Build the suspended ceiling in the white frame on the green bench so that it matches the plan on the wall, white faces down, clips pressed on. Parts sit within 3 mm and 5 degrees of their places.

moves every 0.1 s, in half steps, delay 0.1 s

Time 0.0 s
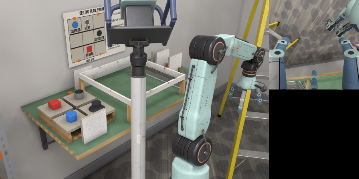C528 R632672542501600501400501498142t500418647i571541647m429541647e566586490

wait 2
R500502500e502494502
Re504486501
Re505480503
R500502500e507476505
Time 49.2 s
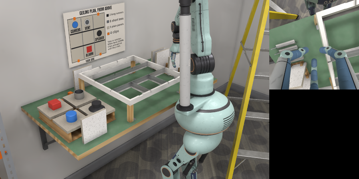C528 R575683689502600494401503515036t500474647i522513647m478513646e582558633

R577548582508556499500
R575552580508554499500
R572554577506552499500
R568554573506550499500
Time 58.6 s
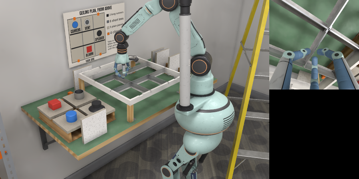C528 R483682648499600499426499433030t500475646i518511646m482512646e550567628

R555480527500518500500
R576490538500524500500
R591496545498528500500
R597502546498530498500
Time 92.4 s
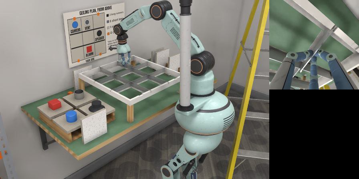C528 R485688703510600501567493574000t500489644i505502645m496501646e538586654

R500488500
R500482500
R500486500
hold
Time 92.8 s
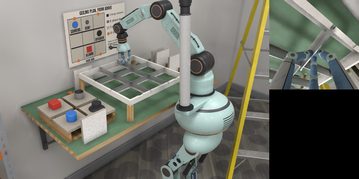C528 R485685703510599501567492574000t500489644i505502645m496501646e539585653

hold
hold
hold
R500502498502502502500
R498506498
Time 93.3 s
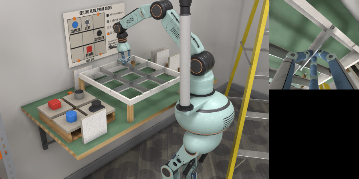C528 R485685703510600502567492573000t500489644i505502645m496501646e539585653

R498514500
R500520500
R500518500
R500514500
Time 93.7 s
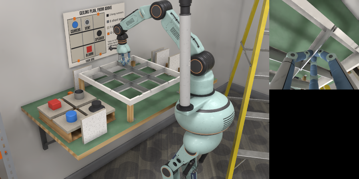C528 R485689703509600502568492573000t500489644i505502645m496501646e538586654

R500508500
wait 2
R500502500t500514492i481489485m521489484
R500500500t500499500i499500500m501500500
R500498500t500498500i502501500m498501500
R500494500t500496500i503501500m497502500
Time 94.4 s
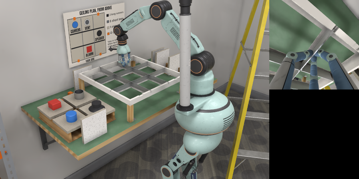C528 R485689703509600502568492573000t500488644i506503646m495502647e538586654

R500476500t500489500i511506499m487507499
R502460502502502500500t500480501i516509500m482511500
R510456508502508502500t500486502i514509501
R522462521500516502500t500496501
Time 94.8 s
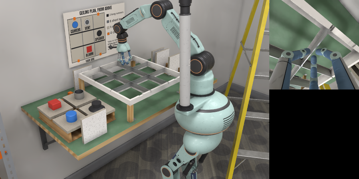C528 R485684703509600502568492573023t500475645i515508646m485508646e540584653

R539468540500528502500t500503501
R556476555502540502500
R569482567505550503500i501501500m500501500
R576486576505554503500
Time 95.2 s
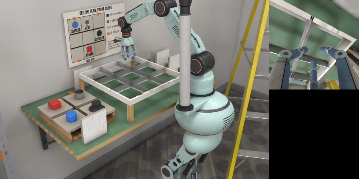C528 R495677713508600502584493553039t500472647i524513647m476513647e547581656

R579488578503556504500
R579492578503556504500
R579492578505556503500
R578494576503554504500
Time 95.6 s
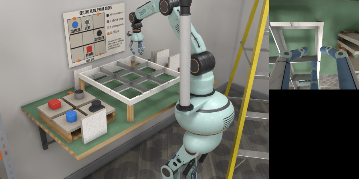C528 R512674731505600501599495513040t500472647i524514647m476514647e555582663

R579494578503556504500
R579494578502556502500
R579494578502556502500
R578498576503554504500
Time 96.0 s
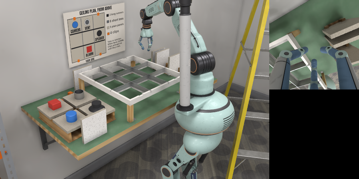C528 R526673746503600500597498476040t500472647i524514647m476514647e560585670

R576500572503552504500
R569504567501548504500
R557510559500542502500
R544516545500532502500
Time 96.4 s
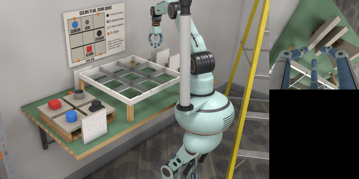C528 R544673763499600500578501437040t500472647i524514647m476514647e568595682

R525522526502520500500
R512526512502510500500
R503518504
hold
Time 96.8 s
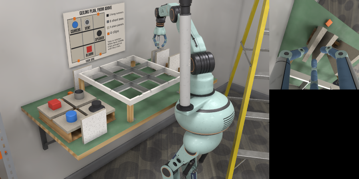C528 R549678769499600501569501427040t500472647i524514647m476514647e570599685

hold
hold
hold
R500506502
R501514504498500500500
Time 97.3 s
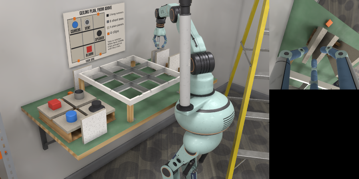C528 R549678769499600501569502427040t500472647i524514647m476514647e570599685

R501524504
R500532502
R498530500
R496522503
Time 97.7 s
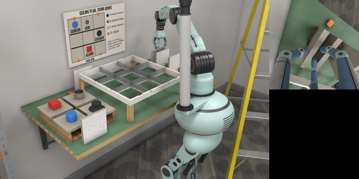C528 R549684769499600500569501427040t500472647i524514647m476514647e570601687

R498514502
R498508502
hold
hold
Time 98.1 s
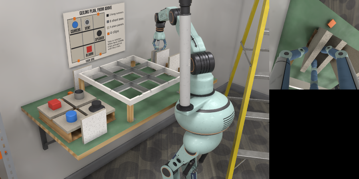C528 R549686770499600500569501427040t500472647i524514647m476514647e569603688

hold
Rt500512500i492496500m508495500
hold
hold
Rt500505500i497498500
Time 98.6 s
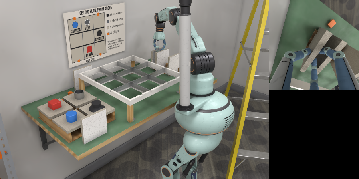C528 R549686770499600500569501427025t500482647i518511647m481511647e569603688

Rt500507498i497497499m504497498
Rt500509497i496495498m505495497
Rt500510496i495493498m506494496
Rt500511495i494492497m506492496
Ri494491497m507491496
Rt500512493i494490496m506490496
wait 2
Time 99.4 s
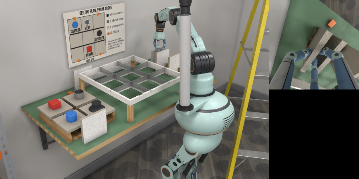C528 R549686770499600500569501427021t500483647i517510647m484510646e569603688

R500478500
R500454500
R498440500
R494438499498496502500
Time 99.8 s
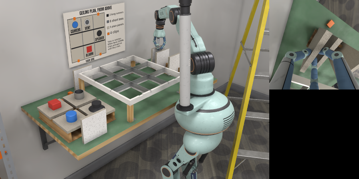C528 R548679770499600500569501427021t500483647i517510647m484510646e570601687

R479430498495488509500
R466426490491476518500
R457424475485462529500
R454424459482450538500
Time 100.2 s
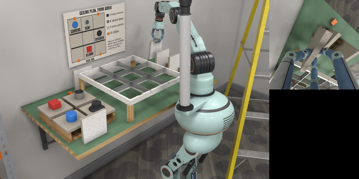C528 R541662767487599493580506440021t500483647i517510647m484510646e570601687

R459436450485444543500
R464448447489446543500
R478470465493466528500
R492490487
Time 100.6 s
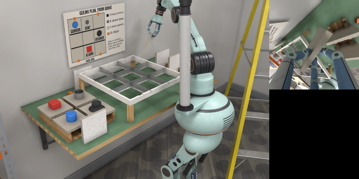C528 R534651756467592477592525470021t500483647i517510647m484510646e573599686

R500500500498498502500
hold
hold
hold
